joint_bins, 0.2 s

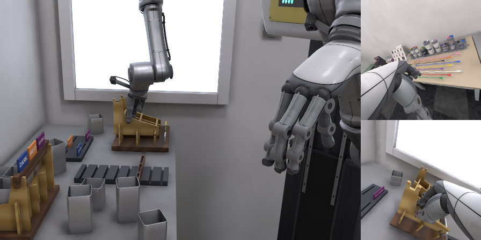R joints 1 89 -83 113 28 -66 -156, 147 -665 124, 13 -16 -98, -69 -73 3, 1, tips 17 42 135, 26 59 136, 6 60 135, -11 46 60. L joints 7 -2 -17 144 -12 -115 11, 445 199 372, 0 0 -100, -100 0 0, 104, tips 9 10 133, 25 -112 135, 6 -113 135, -11 -113 131. Torso joints 924. Base. Camera 883 438 560, -63 -71 -31, -75 66 4

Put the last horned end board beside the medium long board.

128 120 127 120 127 129 128 1 128 128 128 128 128 128 128 128 128 128 128 128 128 128 128 128 128 128 128 255 128 128 128 128 128 128 128 128 128 128 128 128 128 128 128 128
